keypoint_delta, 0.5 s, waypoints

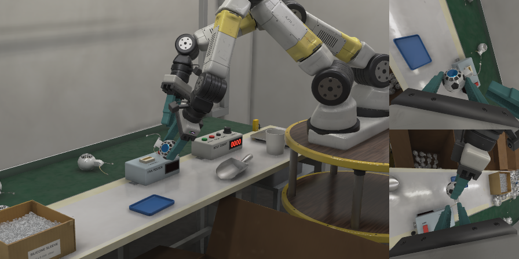R -81 484 1786, -23 86 -46, -49 -51 -71, 20. L -72 546 1712, -46 81 36, -17 -48 86, 62. Camera 695, 0 27 96, 100 -1 0

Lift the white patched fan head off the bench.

R493506486502502510505505507 L507497503512510497500497510
